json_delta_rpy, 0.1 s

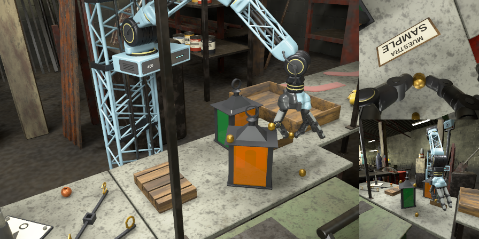R 840 48 867, 0 0 -100, 75 67 0, 18, tips 0 -22 175, 30 100 174, 0 19 178, -30 106 171. Base. Camera 1318 -1059 1486, -63 65 -42, 74 67 -6

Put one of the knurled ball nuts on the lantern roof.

{"arm": {"position": {"x": -10.7, "y": 7.2, "z": 18.5}, "rotation": {"roll": 0.0, "pitch": -0.1, "yaw": 2.6}, "grip": 0.02}}
